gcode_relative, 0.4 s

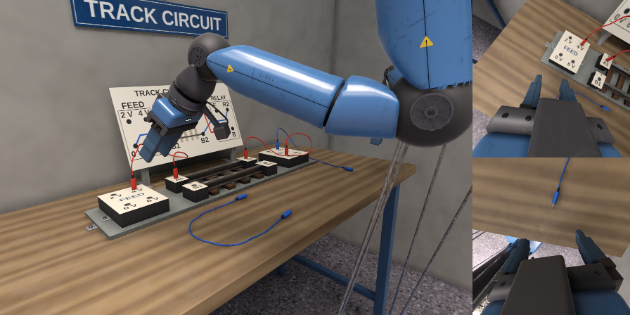R 303 -413 124, 13 19 -97, 30 -94 -15, 94. L 434 344 210, 61 22 -76, 34 -94 0, 38. Base. Camera -102 607 342, 72 -65 -26, -68 -74 -4

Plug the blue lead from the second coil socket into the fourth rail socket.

T1 G91 G1 X-1.3 Y-0.7 Z-9.7 A0.3 B0.9 C-0.3 S94.0
